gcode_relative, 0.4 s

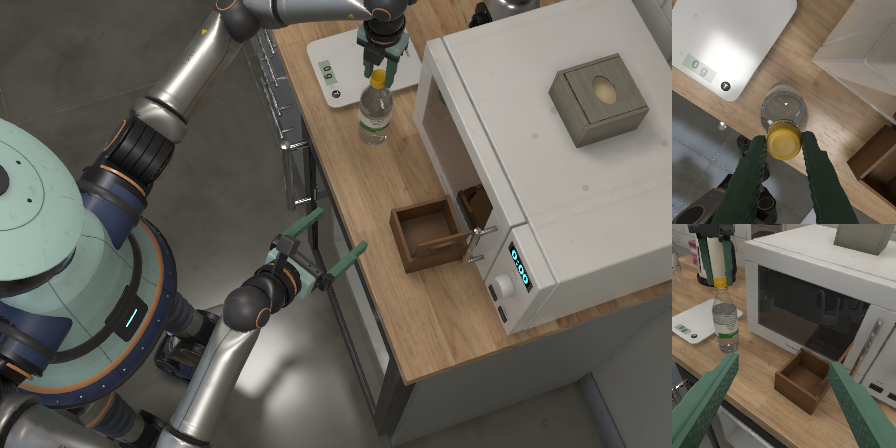R 413 246 1199, 22 88 -42, 97 -24 1, 80. L 336 579 1130, 0 1 -100, 100 -7 0, 31. Camera 629 -235 2507, -16 35 -92, 90 43 1

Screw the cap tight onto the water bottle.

T2 G91 G1 X-0.4 Y0.6 Z-0.4 A-0.3 B-0.3 C-39.7 S0.2
